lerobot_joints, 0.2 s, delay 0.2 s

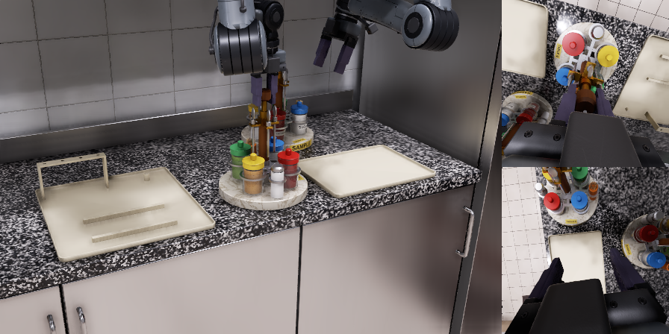R joints -24 -8 -5 127 40 -109 -132, 269 -165 1147, -3 37 -93, 100 9 0, 80. L joints -23 4 -25 118 -50 -98 -103, 211 62 1095, 0 0 -100, -5 100 0, 31. Torso joints 776. Base. Camera -1056 720 1522, 83 -41 -39, -44 -90 1
{"right_j1.pos": -24.0, "right_j2.pos": -8.5, "right_j3.pos": -5.4, "right_j4.pos": 127.0, "right_j5.pos": 39.6, "right_j6.pos": -108.7, "right_j7.pos": -131.6, "right_grip.pos": 85, "left_j1.pos": -23.2, "left_j2.pos": 4.1, "left_j3.pos": -25.5, "left_j4.pos": 118.2, "left_j5.pos": -49.8, "left_j6.pos": -98.4, "left_j7.pos": -102.5, "left_grip.pos": 33, "t1.pos": 776.4, "forward.pos": 0.0, "left.pos": 0.0, "turn_left.pos": 0.0}

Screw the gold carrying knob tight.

{"right_j1.pos": -24.0, "right_j2.pos": -8.5, "right_j3.pos": -5.4, "right_j4.pos": 127.0, "right_j5.pos": 39.6, "right_j6.pos": -108.6, "right_j7.pos": -131.6, "right_grip.pos": 85, "left_j1.pos": -23.2, "left_j2.pos": 4.0, "left_j3.pos": -25.3, "left_j4.pos": 118.2, "left_j5.pos": -50.3, "left_j6.pos": -98.4, "left_j7.pos": -103.8, "left_grip.pos": 43, "t1.pos": 776.4, "forward.pos": 0.0, "left.pos": 0.0, "turn_left.pos": 0.0}
